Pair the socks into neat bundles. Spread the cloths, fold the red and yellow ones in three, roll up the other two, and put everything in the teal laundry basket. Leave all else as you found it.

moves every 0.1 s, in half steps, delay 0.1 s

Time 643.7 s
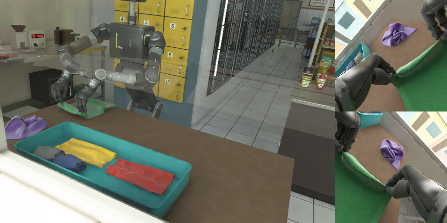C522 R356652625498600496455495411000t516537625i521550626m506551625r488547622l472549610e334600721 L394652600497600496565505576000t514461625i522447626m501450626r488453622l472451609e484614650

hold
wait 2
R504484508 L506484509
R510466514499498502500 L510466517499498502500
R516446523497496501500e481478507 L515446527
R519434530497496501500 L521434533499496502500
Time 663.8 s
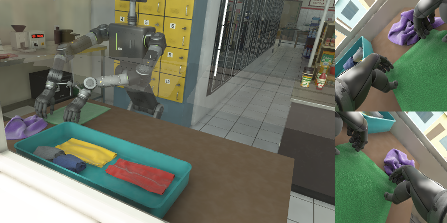C522 R349661594500600498476498403040t515520624i521575625m504575625r487574622l473577610e343593695 L389661577499600498556502583039t515480624i521426625m504426625r487425622l472423609e475601629

R502510501 L502510501
R502508501 L502510501
R501510503 L502512501
R501498503 L502496501
Rt501500501
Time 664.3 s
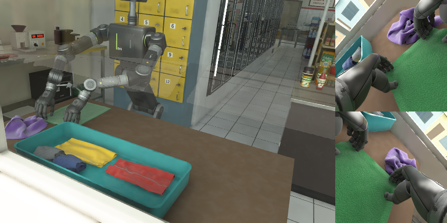C522 R349663594500600497476497403040t514520624i521574625m504574625r487574622l473577610e344594694 L388663577498600498556503583039t515480624i521426625m504426625r487425622l472423609e475602629

R500498500i500499500 Lt501501501
hold
hold
hold
L503500502
R501502503 L503502502
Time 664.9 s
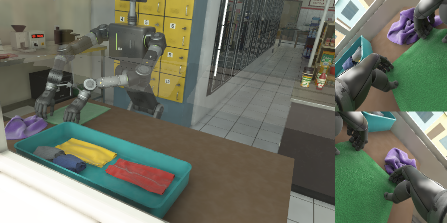C522 R349663594500600498476498403040t515519625i521574625m504574625r487574622l473577610e344594694 L389662577499600498556502583040t515480625i521426625m504426625r487425622l472423609e475602629

Rt501500499 L501504503
R501504503 Lt500500499
hold
R502504501t501500500 L502504501
Ri500501500 Li500501500
Lm501500500
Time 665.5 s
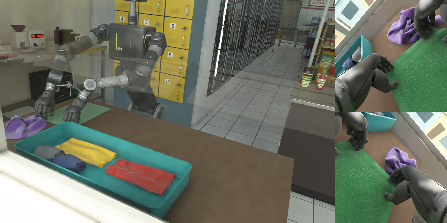C522 R349663594500600498476498403040t515519624i521573625m504574625r487574622l473577610e344594694 L389663577499600498556502583040t515481624i521426625m504426625r487425622l472423609e475602629

hold
L501504503500500500500t499500500
Rm501500500
Lt499500501
Rt501504500i500496500m500495500r500495500l500496500 Lt500496500i500505500m499504500r500506499l500506500
Rt500504500 L502504501
Ri500495500m500495500r500495500 Lt500495500i500505500m500505500r500506500l500506500
R501506503t500504500i500495500m500495500r500495500l500496500 Li500505500m500504500r500505500l501506500
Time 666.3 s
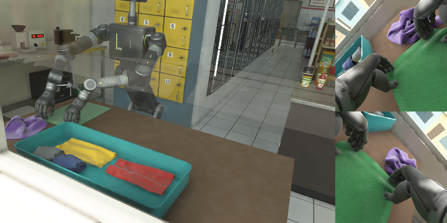C522 R349663594500600498476498403034t515521624i521571625m504570625r487570622l472573610e344594694 L388663577498600498556503583034t515478624i521430625m504430625r487430621l472429609e475602629

Ri500495500m500495500r500495500l500496500 Lt500496500i500505500m500504500r500505500
Rt500504500i500495500m500495500r500495500l500495500 Lt500496500i500505500m500504500r500505500l500505500
Rt500504500i500495500m500495500r500495500l500495500 Lt500495500i500505500m500504500r500505500l500504500
Rt500504500i500495500m500495500r500495500l500494500 Li500505500m500504500r500505500l500504500
Rt500504500i500495500m500496500r500495500l500494500 Lt501495500i500506500m500504500r500505500l500504500
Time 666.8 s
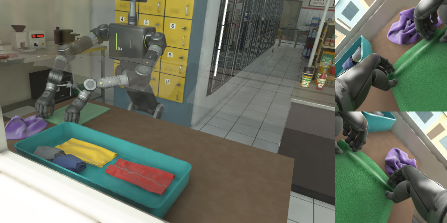C522 R349663594500600497476498403023t515525624i521564625m504562625r487562622l472567610e344594694 L389662577498600498556503583023t514474624i521436626m504436625r487438622l472436609e475602629

Rt500505500i500495500m500496500r500495500l500494500 Lt501495500i500506500m500504501r500505500l500504500
Rt501505500i500495500m500496500r500495500l500494500 Lt500494500i500506500m500504501r500505500l500504500
R501504503t501505500i500495500m500496500r500495500l500494500 Lt500494500i500506500m500505500r501505500l500504500
Rt501506500i500494500m500496500r500495500l500494500 Lt500494500i500507500m500505500r501505500l500504500
Rt500506500i500494500m500496500r500494500l501494500 Lt500493499i500507499m500505500r500506500l500505500
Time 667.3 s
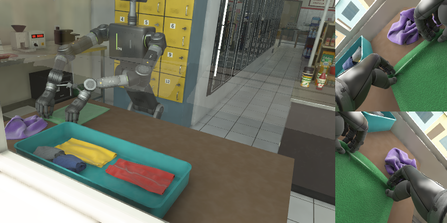C522 R349663594500600497476498403013t515529624i521557626m504557625r487555622l472558610e344594694 L388662577498600498556503583011t515469625i521444626m504442625r487445622l472442609e475602629

R501506503t500506500i500494499m500496500r500494500l501494499 Lt500492499i500508498m500505500r500506500l500505500
Rt500507500i500493499m500495500r500495500l500495499 Lt500496499m500505500r500505500l500505500
Rt500507500m500495500 L503504502t500497499m500505500l500505500
Rt500503499m500494500 Lt500489497i499505498m500502499
Rt500512496i499495498m500497498 Lt501475491i498512495m500505497
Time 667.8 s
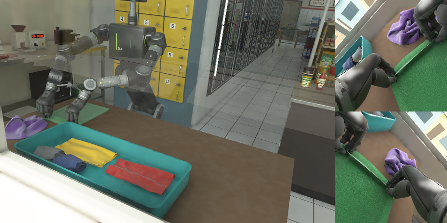C522 R349663594500600497476497403003t515533626i522551626m504552626r487547622l472549609e344594694 L388662577498600498556503583004t516468625i522450626m504448626r487452622l472450609e475602629

R501506503t502526490i498487495m501493496 Lt503463483i498518491m501508495l501500500
Rt504538483i497481491m501491494 Lt504460480i498521490m501509495
Rt504540480i497479490m501490495
L503506499
Rt504539480 Li498522489m501510495
Rm500490494 L502504501
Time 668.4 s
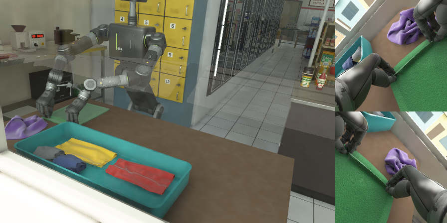C522 R349663594500600497476497403000t516537625i522551626m505550626r487547622l472549609e344594694 L388662577498600498556503583001t515465625i521449626m504447625r488453622l473451609e475602629

hold
R501506503
L502506501
hold
L502504501
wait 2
R501498506 L503496502
R503488507499500502500 L504486505497502501500
R504474508 L504472505
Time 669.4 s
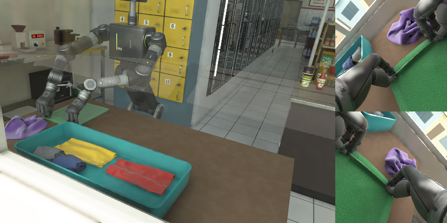C522 R349663594500600498476498403000t516537625i522551626m506551626r487547622l472549609e344594694 L389662577499600498556502583001t516464625i521449626m505447625r488453622l473451609e475602629

R506460509 L504462508497502501500
R506456509497502501500 L506458506498502503500
R506462509 L506464506
R506472506499500502500 L502472504499502502500
R502480504499500502500 L501480503
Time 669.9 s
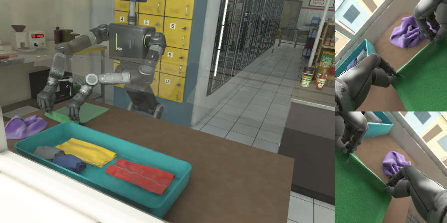C522 R351655596499600496475496403000t516537625i522551626m506551626r487547622l472549609e339591697 L390654578497600496557505582001t516464625i521449626m505447625r488453622l473451609e480600627

R503490502
hold
hold
hold
hold
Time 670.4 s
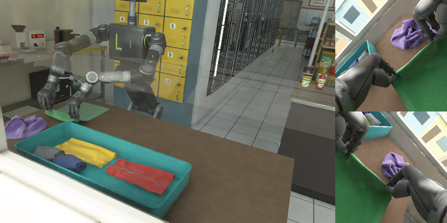C522 R351652596498600495475495403000t516537625i522551626m506551626r487547622l472549609e338590698 L390652578497600496558505582001t516464625i521449626m505447625r488453622l473451609e480600627

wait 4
R501496503 L501496503
R503484502 L503484502497500501500
R508468503497500501500 L507468500
R512450503495502504500 L510450500496502502500
R512440503495502504500e487474501 L513440499494502501500
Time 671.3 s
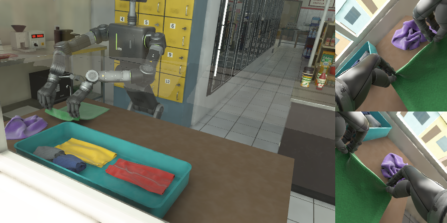C522 R352650596498600495475495403000t516537625i522551626m506551626r487547622l472549609e338589698 L390649578497600495558506581001t516464625i521449626m505447625r488453622l473451609e481599626

R513432502493502503500e488468499 L513434499493502503500e522472486
R515434503493502503500 L513434499493502503500
R514432500493502503500 L511432498493502503500
R513432499 L513434499494502501500
R513432499496502502500 L511432498496502502500
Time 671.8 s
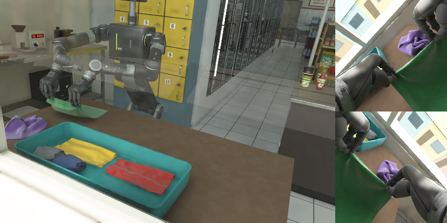C522 R355633596495599489474488404000t516537625i522551626m507551626r487547622l472549609e334583699 L393633577494599489559512580001t516464625i521449626m505447625r488453622l473451609e487593623

R513432499493502503500 L512432496496502502500
R513434499493502503500 L511434498493502503500
R511432498495500504500e498464492 L511432498493502503500
R512432496495500504500 L511432495494502501500e511468491
R509434497495502504500 L511434495496502502500t504462481
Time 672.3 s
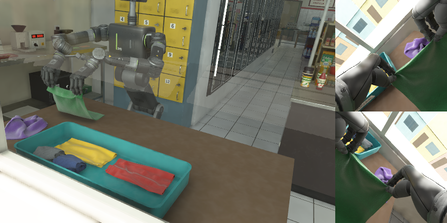C522 R358616595493599485473483405000t516537625i522551626m507551626r487547622l472549609e334576697 L396616576492598484560518578001t516464625i521448626m505447625r488453622l473451609e491587621

R511432495494502501500 L509432494496500502500
R511434495496500502500 L509434494496500502500
R509434494496500502500 L507432493493500503500
R507432493495500504500 L507432490493502503500
R507434493493500503500 L507434490494502501500
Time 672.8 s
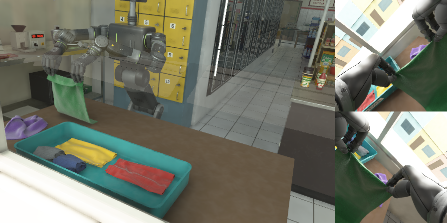C522 R360599593490598481472479406000t516537625i522551626m507551626r487547622l472549609e335568695 L398599573490597480560522577001t516464625i521448626m505447625r488453622l473451609e492579619

R507432490493502503500 L507434490496500502500
R506440492 L504438491496500502500e498468496
R504446493496500502500 L504446491496500502500
R503460495 L504460493496500502500
R502472497497500501500e507482493 L501472498
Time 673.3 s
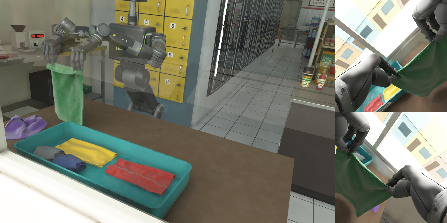C522 R362584590488596477472474407000t516537625i522551626m507551626r487547622l472549609e337561692 L399584570488596477560526575001t516464625i521448626m505447626r488453622l473451609e492571618

R501484498 L500484500
hold
hold
L501498503
hold
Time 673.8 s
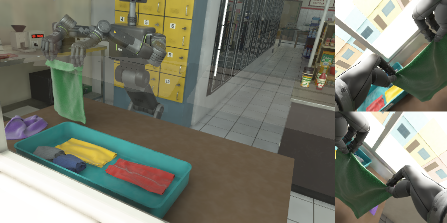C522 R362580589487596476472473408000t516537625i522551626m507551626r487547622l472549609e338558692 L399580569487596476560527575001t516463625i521448626m505447626r488453622l473451609e491570618

hold
R499498504
hold
hold
hold
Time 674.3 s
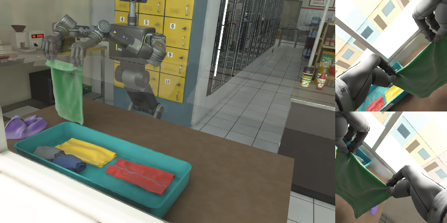C522 R362580589487596476472473408000t516537625i522551626m507551626r487547622l472549609e338558692 L399580569487596476560527575001t516463625i521448626m505447626r488453622l473451609e491570618

hold
hold
hold
hold
hold
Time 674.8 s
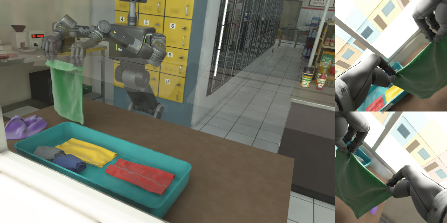C522 R362580589487596476472473408000t516537625i522551626m507551626r487547622l472549609e338558692 L399580569487596476560527575001t516463625i521448626m505447626r488453622l473451609e491570618

hold
hold
hold
hold
hold
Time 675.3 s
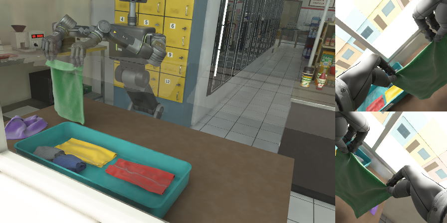C522 R362580589487596476472473408000t516537625i522551626m507551626r487547622l472549609e338558692 L399580569487596476560527575001t516463625i521448626m505447626r488453622l473451609e491570618

R500510507500502500500 L501510506
R502524511503502499500 L503524509501502498500
R506540516504500498500 L506538516504502498500
R510546521505500496500 L509544523505500496500
R513546531507500497500 L516546530507500497500e521518505
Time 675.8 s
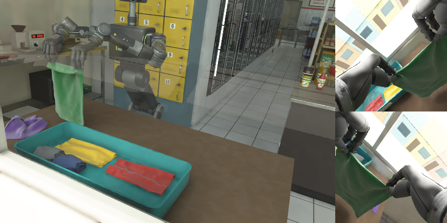C522 R362585591488597477472475408000t516537625i522551626m507551626r487547622l472549609e337561692 L400585571488597477561526575001t516464625i521448626m505447626r488453622l473451609e493573618

R516542537507500497500 L519542537507500497500
R521538543507500497500 L521538543507500497500
R522540546507500497500 L522540546506500494500
R523536545507500497500 L523536545506500494500
R521538543507500497500 L521536543507500497500
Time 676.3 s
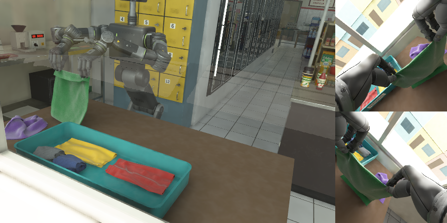C522 R367597600490598483471481406000t516537625i522551626m507551626r487547622l472549609e334566696 L405597580491598482562520576001t516464625i521448626m505447625r488453622l473451609e499578619

R520538542505500496500 L521540543507500497500
R520538542505500496500 L521538541505500496500
R520538542507500497500e493516510 L520538542505500496500
R522540542507500497500e493514510 L520538542507500497500
R521540541505500496500e492514512 L521540541
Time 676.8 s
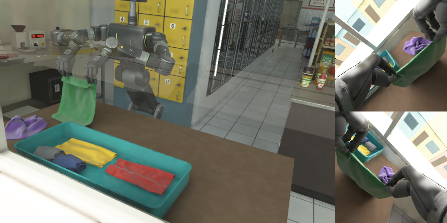C522 R373607611493599488470486405000t516537625i522551626m507551626r487547622l472549609e331572700 L411607591494599487562514577001t516464625i521448626m505447625r488453622l473451609e506583621

R519540540504500498500e495520511 L521540541504500498500
R520540542506500499500 L521540541505500496500
R520538542507500497500 L520538542507500497500
R518540541507500497500 L520540542507500497500
R521542541505500496500 L521540541505500496500e520512509
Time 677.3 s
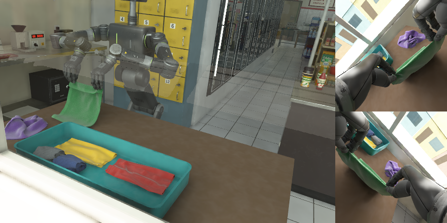C522 R378618621495600492470491405000t516537625i522551626m507551626r487547622l472549609e330577703 L416618601496600492562509578001t516464625i521448626m505447625r488453622l473451609e511588624

R521540541505500496500 L519540540505502496500e519510508
R521540541505500496500 L519540540505500496500
R521540541506500499500 L520540542507500497500
R519540540506500499500 L519538540
R517536536504500498500e500516507 L519536537504500498500
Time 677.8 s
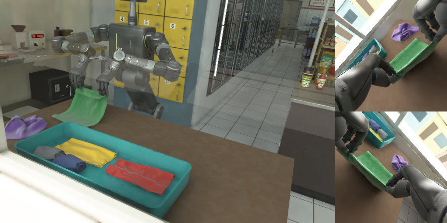C522 R384629631498600497470496405000t516537625i522551626m507551626r487547622l472549609e329584705 L422629611498600497562504578001t516464625i521448626m505447625r488453622l473451609e516592627

R515532532504500498500 L515532532504500498500
R512522525 L510522524504500498500
R508516517503500499500 L508516517
R503508509501500498500 L505506511
R501502506
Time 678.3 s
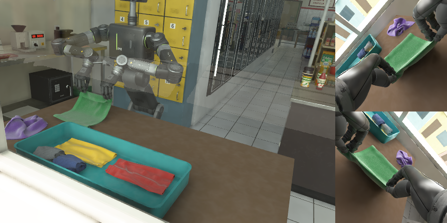C522 R388637638499600500470500405000t516537625i522551626m507551625r487547622l472549609e329588707 L425637618500600500562500578001t516464625i521448626m505447625r488453622l473451609e520596629

L501498503
hold
hold
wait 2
R503500509 L503500509
R509502518 L508502520
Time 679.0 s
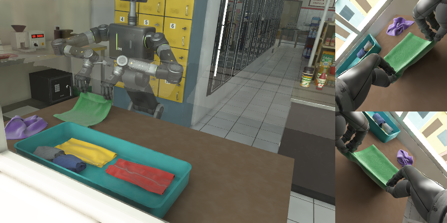C522 R388638639500600500470500405000t516537625i522551626m507551625r487547622l472549609e329588707 L426637619500600500562500578001t516464625i521448626m505447625r488453622l473451609e520596629

R515504532 L515506532
R519506540 L520506538
R520508542 L521508541
R521508541e503508502 L521508541
R519508537 L517508538
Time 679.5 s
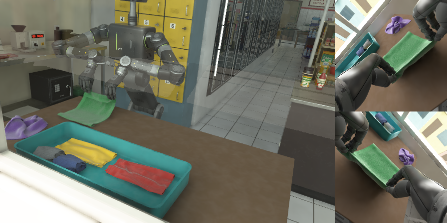C522 R392639647500600500470500405000t516537625i522551626m507551625r487547622l472549609e329591709 L430640627500600499562501578001t516464625i521448626m505447625r488453622l473451609e523597631

R518506531 L516506533
R514506526 L512506525501500498500
R509502518 L509502518
R503500509 L502500511
hold
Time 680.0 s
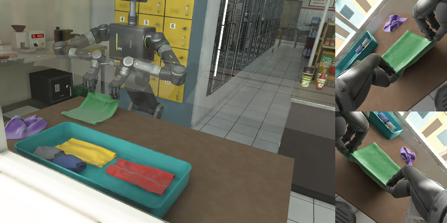C522 R396641653500600500470500405000t516537625i522551626m507551625r487547622l472549609e330593709 L434641634500600500562500578001t516464625i521448626m505447625r488453622l473451609e526599633

hold
hold
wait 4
R496484495 L494484494499500502500e496488492
R491468484497500501500 L491468484
R486450474496500502500 L486448474496500502500
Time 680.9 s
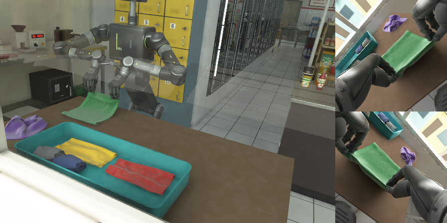C522 R396640653500600500470500405000t516537625i522551626m507551625r487547622l472549609e330592709 L433640633500600500562500578001t516464625i521448626m505447625r488453622l473451609e525598633

R481440468495500504500 L481436468493500503500
R480432462493500503500e492456487 L479430464493500503500
R480432462493500503500e491454489 L478432461495500504500
R478434461493500503500 L479434459495498504500
R478436461493500503500 L479436459493500503500
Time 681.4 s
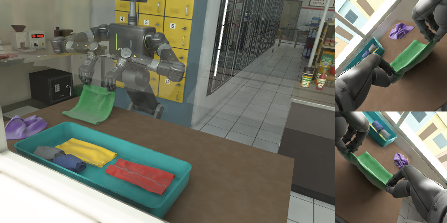C522 R391625644497600495470495405000t516537625i522551626m507551626r487547622l472549609e329583706 L428625624497600495562505578001t516464625i521448626m505447625r488453622l473451609e521592628

R478438458493500503500 L478436458493500503500
R478438458493500503500 L476438457493500503500
R475440454493500503500 L476440457493500503500
R475442454495500504500 L474444456492500504500e478472485
R475444454495500504500 L475444454
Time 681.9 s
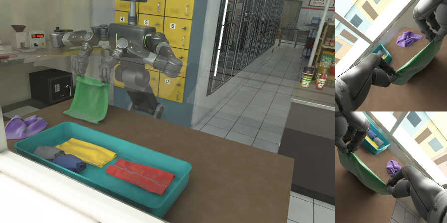C522 R385610632495599490470489405000t516537625i522551626m507551626r487547622l472549609e328575704 L422609612495599490562511578001t516464625i521448626m505447625r488453622l473451609e515586624

R475446454493498503500e503466492 L475446452495500504500
R474448453493500503500 L475446452495500504500
R472450452493500503500 L473448450493500503500
R473450450493500503500 L472450452493500503500
R471450449493500503500 L471450449493500503500
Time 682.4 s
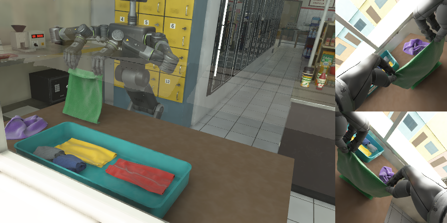C522 R378596619492599485471484406000t516537625i522551626m507551626r487547622l472549609e329567701 L415596599492599486561516577001t516464625i521448626m505447625r488453622l473451609e509579621

R471450447493500503500 L471450447493500503500
R469454445493500503500 L470452444493500503500
R470454444493500503500 L470456444495500504500
R469456443493500503500e518476481 L469456443494500506500
R469456443495500504500e522474479 L469458443493500503500e465476495
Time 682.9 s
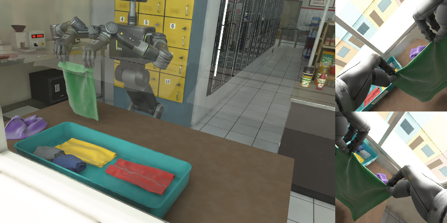C522 R370584604490598481471479407000t516537625i522551626m507551626r487547622l472549609e333562697 L407584584490598481561521576001t516463625i521448626m505447626r488453622l473451609e500574618

R469460443495500504500e526478476 L469458443493498503500e459472496
R472460445493500503500 L471460447493498503500e461472498
R474472453 L475472454495500504500
R479476467494500501500 L480478465
R487482477 L487482477496500502500
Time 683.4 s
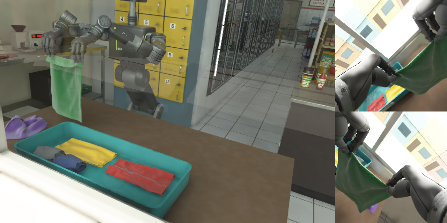C522 R362575589488597477472475407000t516537625i522551626m507551626r487547622l472549609e339556691 L399575569487597477560526576001t516463625i521448626m505447626r488453622l473451609e490567618

R494490491 L492490490
R498496499
hold
hold
hold
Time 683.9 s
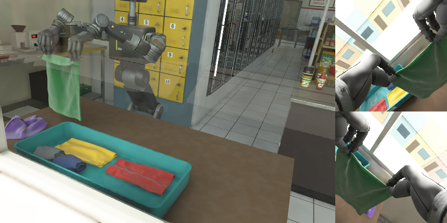C522 R360573585488596476472473408000t516537625i522551626m507551626r487547622l472549609e341556689 L397573566487596476560527575001t516463625i521448626m505447626r488453622l473451609e487566618

hold
hold
hold
hold
hold
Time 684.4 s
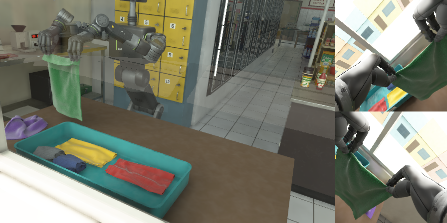C522 R360573585488596476472473408000t516537625i522551626m507551626r487547622l472549609e341556689 L397573566487596476560527575001t516463625i521448626m505447626r488453622l473451609e487566618

hold
hold
hold
hold
hold
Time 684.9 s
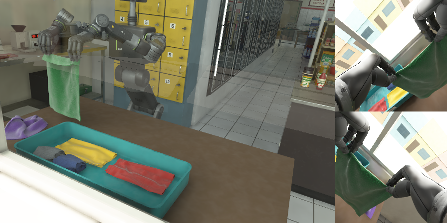C522 R360573585488596476472473408000t516537625i522551626m507551626r487547622l472549609e341556689 L397573566487596476560527575001t516463625i521448626m505447626r488453622l473451609e487566618

hold
hold
hold
hold
hold
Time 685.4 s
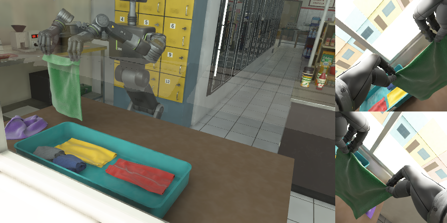C522 R360573585488596476472473408000t516537625i522551626m507551626r487547622l472549609e341556689 L397573566487596476560527575001t516463625i521448626m505447626r488453622l473451609e487566618

hold
hold
hold
hold
hold
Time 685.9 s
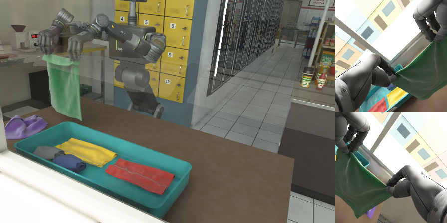C522 R360573585488596476472473408000t516537625i522551626m507551626r487547622l472549609e341556689 L397573566487596476560527575001t516463625i521448626m505447626r488453622l473451609e487566618

hold
hold
hold
hold
hold
